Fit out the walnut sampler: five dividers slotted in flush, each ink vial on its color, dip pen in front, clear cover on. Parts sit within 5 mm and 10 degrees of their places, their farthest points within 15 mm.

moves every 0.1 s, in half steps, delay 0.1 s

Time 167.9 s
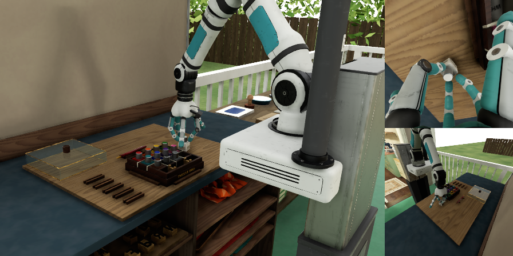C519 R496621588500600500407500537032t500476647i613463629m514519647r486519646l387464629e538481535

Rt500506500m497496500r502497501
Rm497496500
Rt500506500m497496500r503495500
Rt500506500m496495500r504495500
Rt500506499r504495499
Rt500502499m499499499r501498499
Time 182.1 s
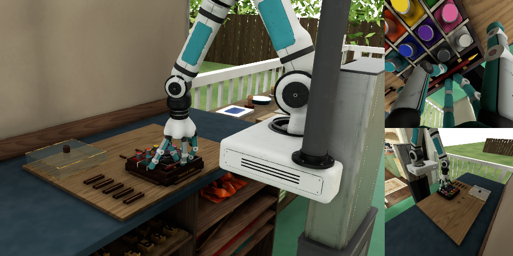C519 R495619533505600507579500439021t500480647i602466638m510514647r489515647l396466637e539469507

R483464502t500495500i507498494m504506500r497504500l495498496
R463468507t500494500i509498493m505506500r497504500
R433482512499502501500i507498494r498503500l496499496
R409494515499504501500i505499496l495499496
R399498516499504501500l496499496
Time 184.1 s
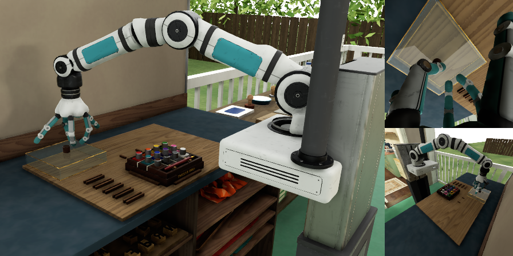C519 R402611547501600501572500431033t500476647i613464629m515520647r485520647l388464629e495518516

R481504503499502501500
R496502501
hold
hold
hold
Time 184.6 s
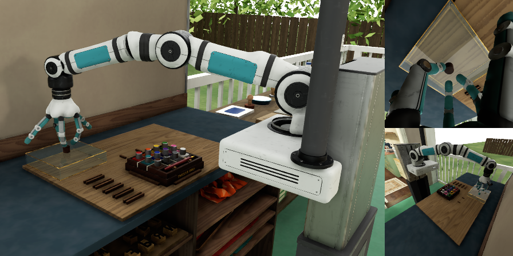C519 R396612548501600500571499430033t500476647i613464629m515520647r485520647l388464629e491529517

R503504503
R503514503
R504522502501498501500
R503524500
R503520500
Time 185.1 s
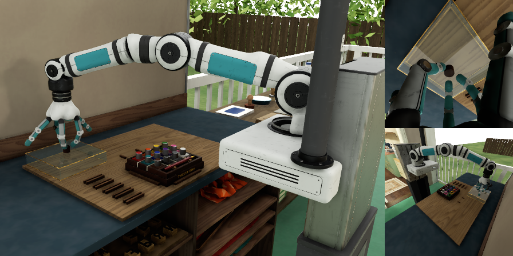C519 R396615548500600500572500430033t500476647i613464629m515520647r485520647l388464629e491530517

R504516499
hold
hold
hold
R504498502t500504500m497496500r503497500
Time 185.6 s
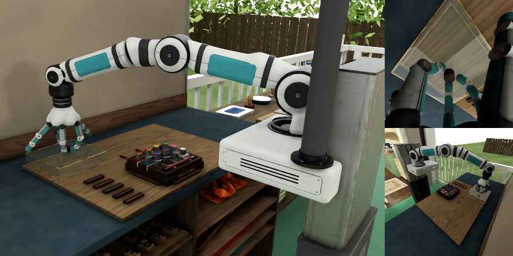C519 R396619548500600500572500431033t500476647i613464629m515520647r485520647l388464629e491532517

Rt500505500m496495500r504496500
Rt500505500r504495500
Rt500505500m496495499r503495499
Rt500505500m496495499r503495499
Rt500505500m499499499r500499499
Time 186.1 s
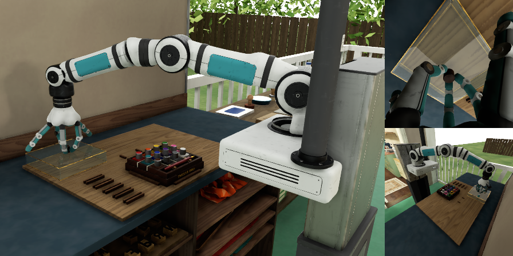C519 R396619548500600500572500431022t500482647i613464629m511515647r489515647l388464629e491532518

Rt500505497i499500501m497496497r503496497l501500501
Rt500509494i496501504m494492495r506492495l504501504
Rt500512492i494502505m492489493r509489493l506502505
Ri493502506l506502505
R503488500i494502505r508490494l506502505
R503474500i494502505l506502505
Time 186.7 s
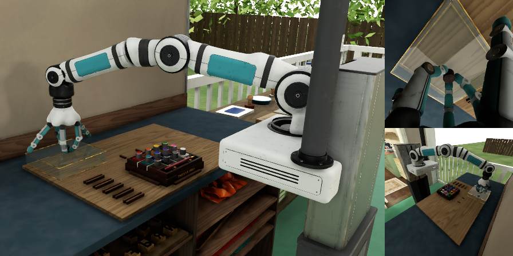C519 R396619548500600500572500431019t500483646i607465634m511514647r489514646l393465634e491532518

R507450499i494502505l506502504
R518426500l506502504
R536422498m492491494l506502504
R557438497500502500500l507502504
R571458495
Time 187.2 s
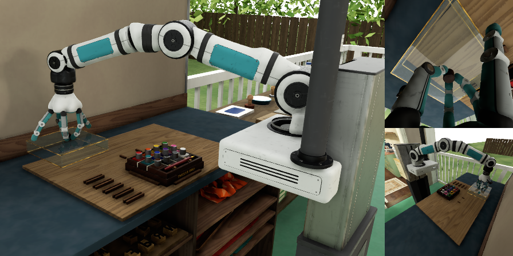C519 R399606548500600501572501431019t500483646i600468640m511514647r489514647l401468640e494519517

R587474495l505502503
R597488494l505502502
R604494495499502499500
R606496496
R607496493
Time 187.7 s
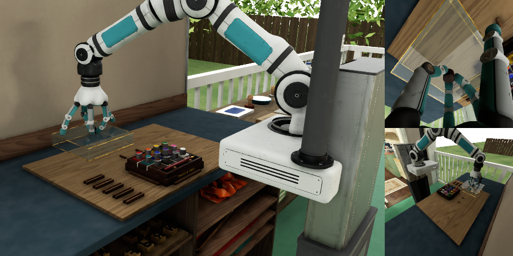C519 R423601547500600500571501429019t500483646i600468640m510514647r489514647l410471644e509493514

R607496493
R607496493500502500500
R605496494
R605494494
R605494494
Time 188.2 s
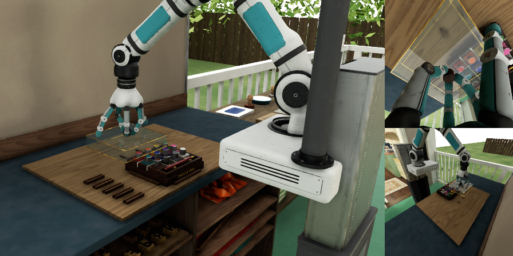C519 R452601545499600500570501429019t500483646i600468640m510514647r489514647l410471644e527477511

R604496495499502499500
R599500494
R577510495
R550522498501500499500
R526528498
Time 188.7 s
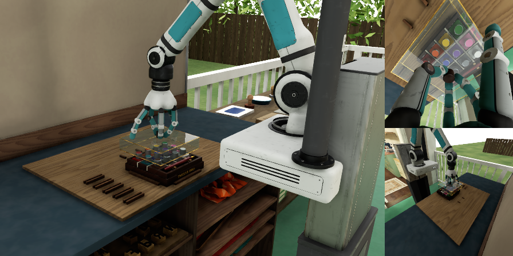C519 R478602543499600500569500428019t500483646i600468640m510514647r489514647l410471644e543468508

R513526499
R506514500
hold
R503496500
hold
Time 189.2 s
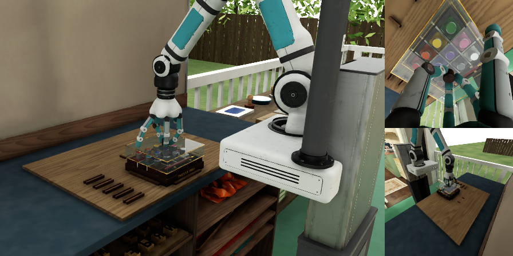C519 R481608543500600501569500428019t500483646i600468640m510514647r489514647l410471644e541469509

hold
R501496501497500500500
R503498503
R503504503
R504510502
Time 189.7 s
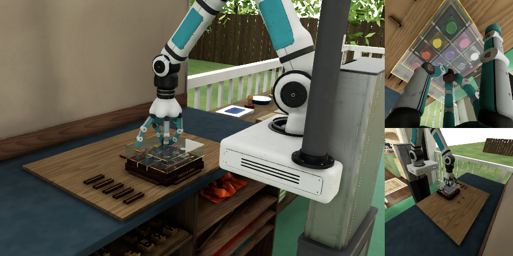C519 R481608543500600499569499428019t500483646i600468640m510514647r489514647l410471644e541469510

R503514500
R503516500
R503516500
R503516500
R503508500
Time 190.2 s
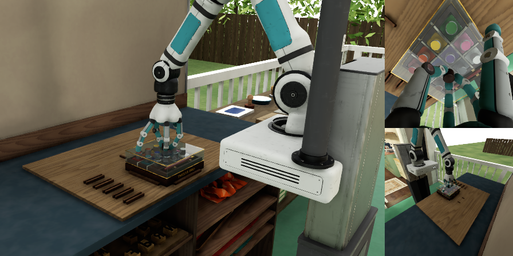C519 R481613543500600499569499428019t500483646i600468640m510514647r489514647l410471644e537471511

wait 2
Rt500506497m496496497r505495497
Rt500499500m500499500r500499500
Rm500501500r500501500
R506500500
R506488500m500501500r500501500
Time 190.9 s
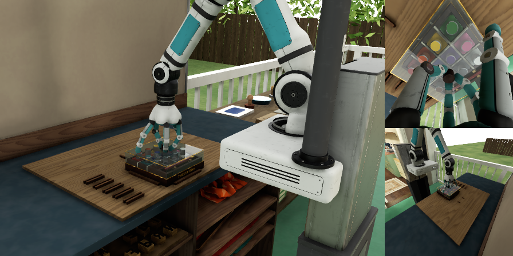C519 R481613543500600499569500428021t500481646i600468640m511514647r489515647l410471644e537471512

R504472499i501500499l498500499
R503452500t500497500m502503500r498503500
R503438500t500492499i505498496m505506499r495506499l491497495
R503426500t500489500i509497493m506509500r494508500l485495491
R503418500t500488500i510497492m507509500r493509500
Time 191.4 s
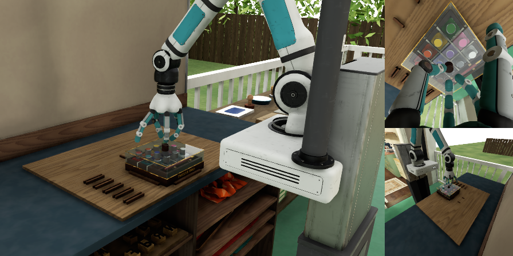C519 R481602543500600499569500428031t500477646i602467638m514518646r486519646l406470642e543468508

R503416500t500489500i508497493m507510500r493509500l487495491
R503422500t500491500m506508500r494508500l491497493
R503440500i503499497l493498494
R503462500l496499497
R501482501l498499498
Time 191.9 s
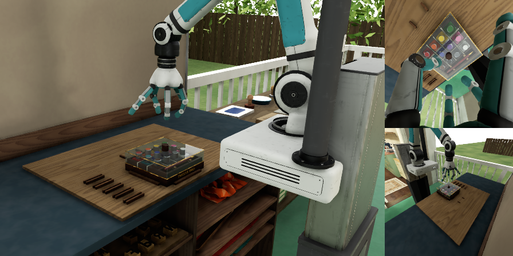C519 R481582543500600499569500428059t500462646i612464630m522530646r478530647l389464631e555463501

hold
R504498502
hold
hold
hold
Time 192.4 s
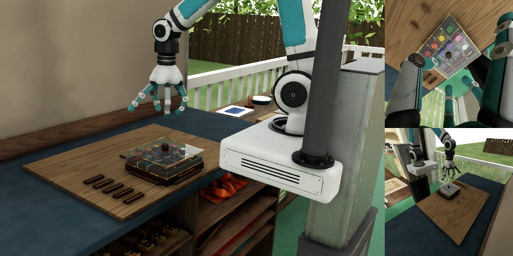C519 R481581543500600499569500428060t500462646i612464629m523531647r477531647l388463629e556463501

hold
hold
hold
hold
hold
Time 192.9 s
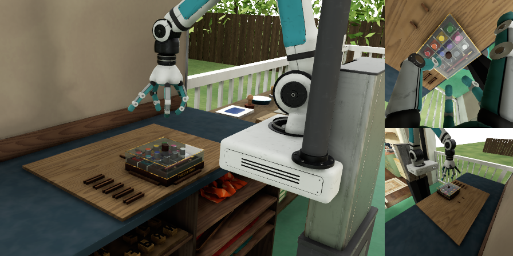C519 R481581543500600499569499428060t500462646i612464629m523531647r477531647l388463629e556463501

done
